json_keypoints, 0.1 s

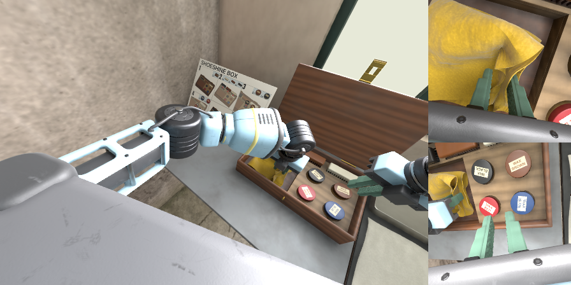R 442 -255 184, 24 18 -95, -31 -91 -25, 18. L 534 -101 41, 17 -8 -98, -37 -93 1, 22. Base. Head 20 50. Camera 159 26 562, 60 22 -77, 34 -94 0
{"right": {"points": [412.9, -277.2, 298.7, 447.8, -238.1, 189.2, 436.0, -272.5, 179.6]}, "left": {"points": [514.3, -92.1, 159.4, 526.4, -121.0, 41.7, 541.8, -81.9, 41.2]}, "base": [0.0, 0.0, 0.000], "head": [0.349, 0.873]}

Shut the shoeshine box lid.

{"left": {"points": [516.5, -89.1, 177.4, 528.6, -117.8, 59.9, 542.9, -81.5, 58.9]}, "base": [-0.1, 0.0, 0.000]}
